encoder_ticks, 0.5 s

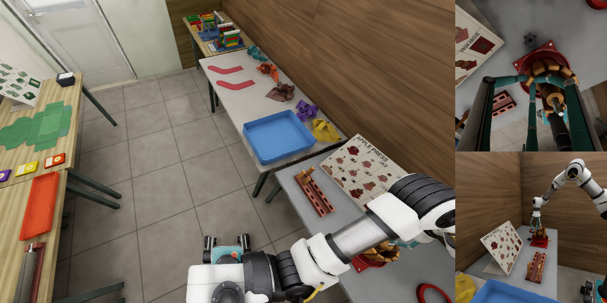R joints 154 36 93 99 39 50 -74, 159 -763 173, 0 0 -100, -76 64 0, 12, tips 0 -16 199, 8 8 197, -7 8 198. Torso joints 292. Base. Camera 116 -15 1046, 52 -1 -85, -3 -100 -1
3798,2455,3107,3175,2495,2620,1203,12,0,-16,199,8,8,197,-7,8,198,292,0,0,2048

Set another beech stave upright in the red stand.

3745,2317,3161,3265,2527,2644,1344,26,0,-21,199,17,10,199,-17,10,200,292,0,0,2048
